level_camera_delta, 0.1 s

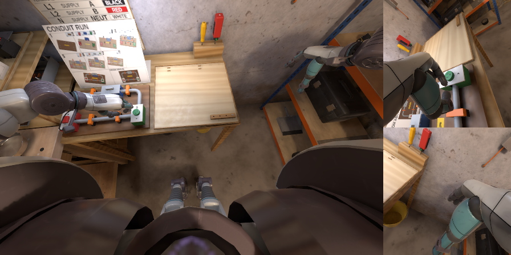R 455 441 413, 0 100 0, -6 0 100, 119, tips 21 -14 152, 30 130 154, 6 130 155. L -333 546 290, -7 98 17, -90 1 -43, 5, tips 23 -40 134, 26 -76 136, 9 -54 93. Base. Head -3 69. Camera 1502, 0 93 36, 100 0 0

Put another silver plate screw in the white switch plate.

R500500500500500500500t500500500i500500500m500500500 L554501509501497500499t500500500i500500500m500500500 B500500500
